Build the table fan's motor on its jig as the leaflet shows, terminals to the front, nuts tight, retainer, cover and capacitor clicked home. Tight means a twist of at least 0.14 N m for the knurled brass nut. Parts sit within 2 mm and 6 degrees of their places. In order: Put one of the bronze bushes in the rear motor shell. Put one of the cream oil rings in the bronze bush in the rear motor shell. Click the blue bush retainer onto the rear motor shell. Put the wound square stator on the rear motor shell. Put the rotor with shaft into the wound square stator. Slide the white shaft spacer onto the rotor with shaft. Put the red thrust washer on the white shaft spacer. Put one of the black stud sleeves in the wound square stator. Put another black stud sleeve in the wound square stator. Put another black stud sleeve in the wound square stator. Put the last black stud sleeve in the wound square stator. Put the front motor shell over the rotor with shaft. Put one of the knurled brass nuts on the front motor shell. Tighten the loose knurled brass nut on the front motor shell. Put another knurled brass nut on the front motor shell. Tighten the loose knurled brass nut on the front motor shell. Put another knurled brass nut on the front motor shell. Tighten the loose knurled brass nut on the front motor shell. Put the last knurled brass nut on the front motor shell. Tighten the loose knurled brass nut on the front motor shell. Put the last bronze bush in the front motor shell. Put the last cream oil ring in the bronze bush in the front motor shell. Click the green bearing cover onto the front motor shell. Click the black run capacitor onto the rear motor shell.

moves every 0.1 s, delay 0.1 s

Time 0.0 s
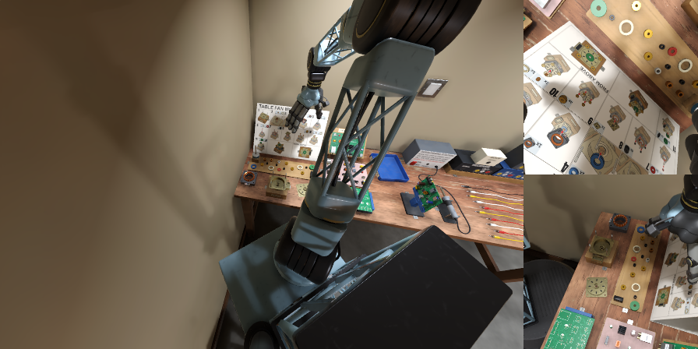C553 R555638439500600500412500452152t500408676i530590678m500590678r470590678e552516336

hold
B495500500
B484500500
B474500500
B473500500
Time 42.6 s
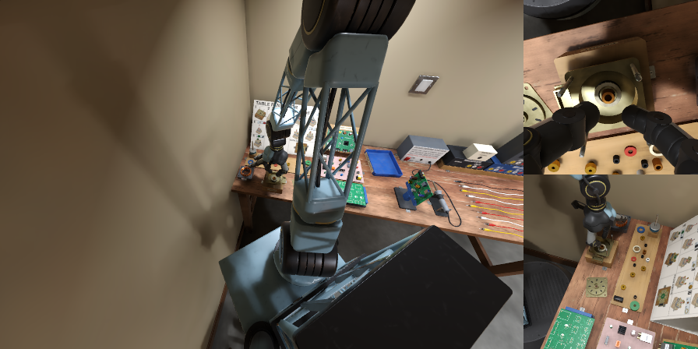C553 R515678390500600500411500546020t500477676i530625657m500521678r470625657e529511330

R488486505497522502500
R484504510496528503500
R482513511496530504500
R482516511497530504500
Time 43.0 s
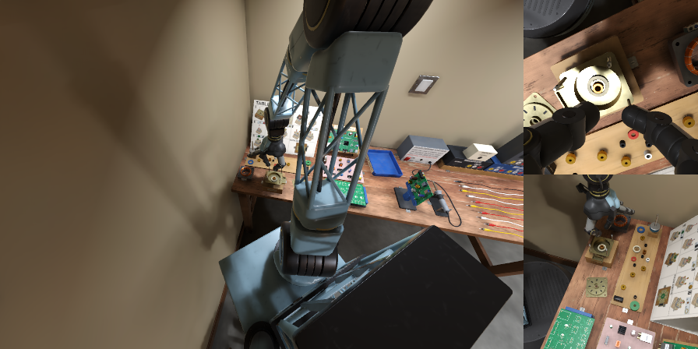C553 R511670392498600498426500567020t500477676i530625657m500521678r470625657e528509325

R482516512498530504500
R483515514498530504500
R483515515498529504500
R484515517499529504500
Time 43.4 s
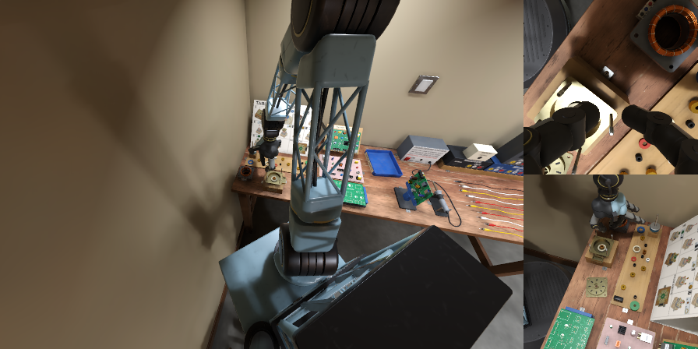C553 R503677397491599496463500593020t500477676i530625657m500521678r470625657e525513335

R484514518500529505500
R485514519501530505500
R486514521501530505500
R485515523502529505500
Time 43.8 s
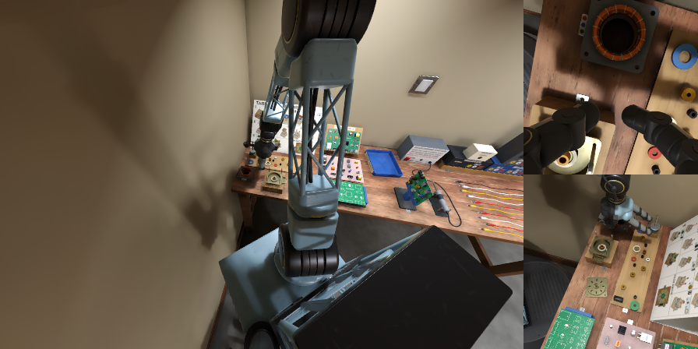C553 R496683405484599500505501600020t500477676i530625657m500521678r470625657e522518344

R485515524502529504500
R485515525502529504500
R486514526503529504500
R487514526504528503500
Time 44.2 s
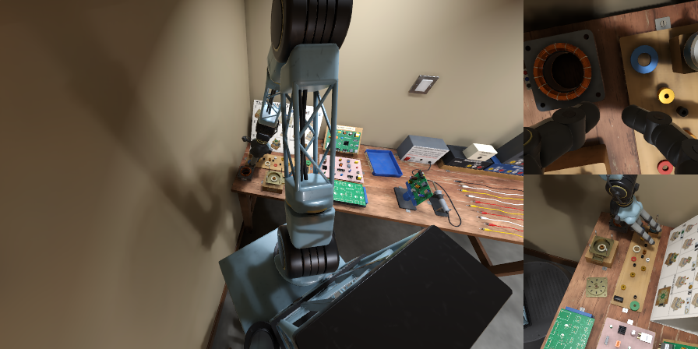C553 R490690415480598510547501588020t500477676i530625657m500521678r470625657e518523351

R488513525503527503500
R489510521503522503500
R493508517503516502500
R496504509502509501500
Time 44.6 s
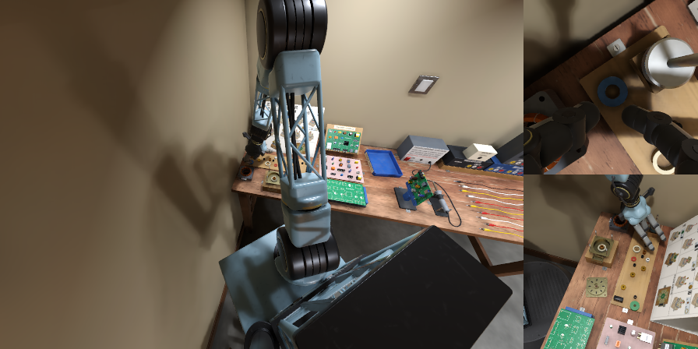C553 R485695426482596521577501564020t500477676i530625657m500521678r470625657e511528356

R497502503
hold
hold
R500505500t500499500m500501500
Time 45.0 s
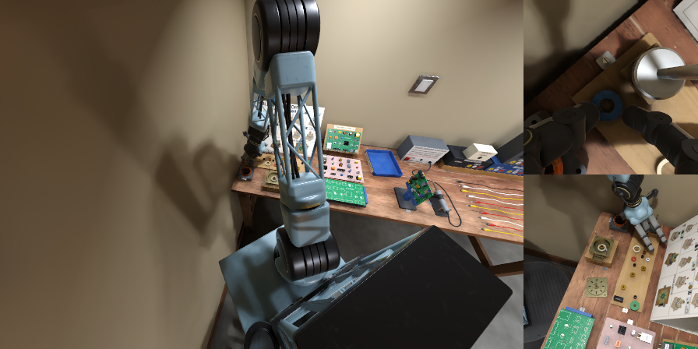C553 R484696429483596524582500557020t500477676i530625657m500521678r470625657e509529358

R500511500
R500513501
R501510500
R500505499
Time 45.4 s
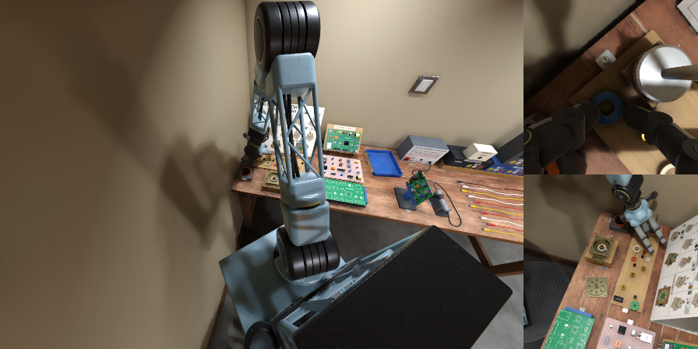C553 R484700429483596524582500558022t500477676i530625657m500521678r470625657e510531361

R500501500
hold
hold
hold
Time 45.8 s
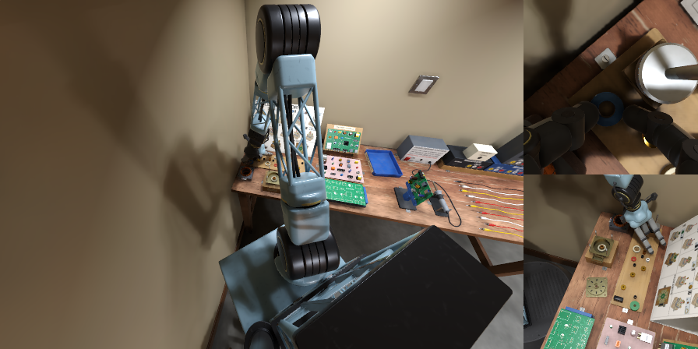C553 R484701429483596524582500558022t500477676i530625657m500522678r470625657e511532362

Rt500501500m500499500
Rt500505500m500496500
hold
Rt500505500m500496500
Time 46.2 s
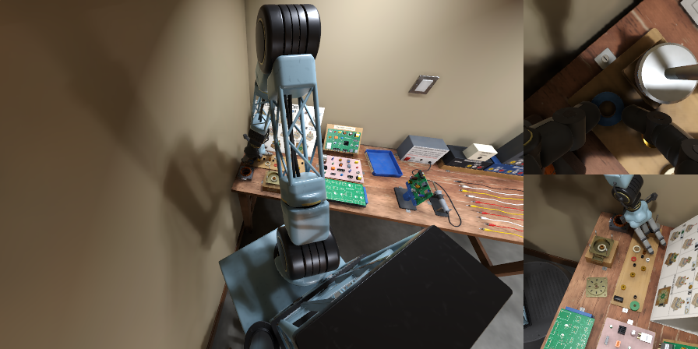C553 R484701429483596524582500558018t500479676i530625657m500520678r470625657e511532362

Rt500505500m500496500
Rt500505500m500501500
Rt500501500m500499500
Rt500503499i500498501m500494498r500498502
Rt500504498i500494505m500490497r500494505
Ri500493506r500491508
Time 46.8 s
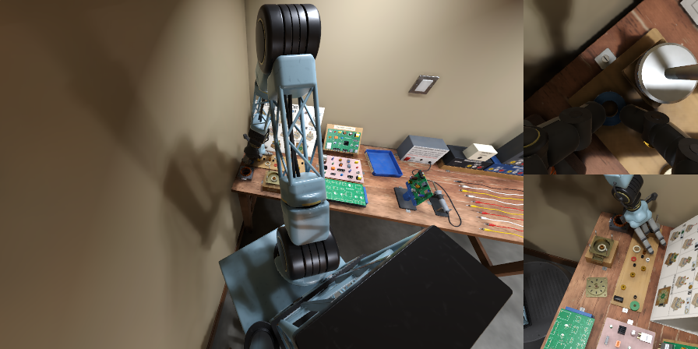C553 R484701429483596524582500558012t500483676i530624657m500519678r470625657e511532362

R500497500i500492506r500492507
R500481500i500492506r500492506
R501463498i500492506r500492506
R507453491i500492505r500494504
